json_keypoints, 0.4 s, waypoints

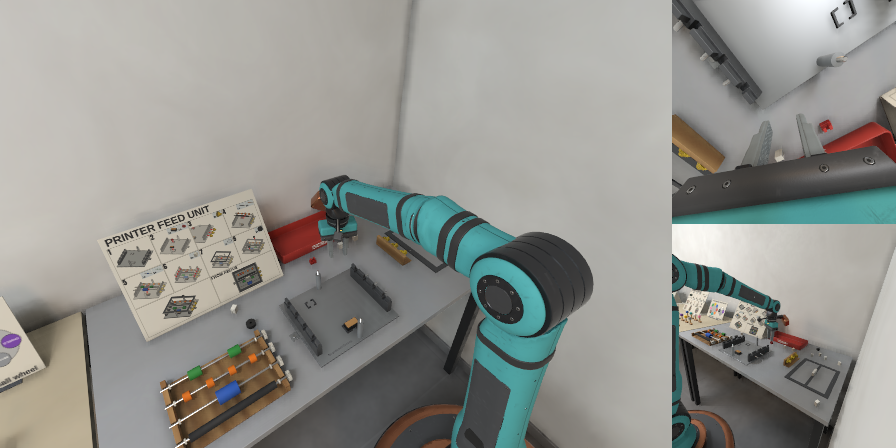R 630 -218 87, 0 1 -100, 60 80 0, 35. Camera 143 375 793, 51 -61 -61, -78 -63 -1
{"arm": {"points": [630.8, -219.2, 207.5, 613.9, -240.1, 87.4, 647.0, -196.4, 87.6]}}

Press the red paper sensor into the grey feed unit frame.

{"arm": {"points": [651.1, -236.7, 192.6, 633.7, -257.7, 72.6, 668.4, -215.2, 72.6]}}
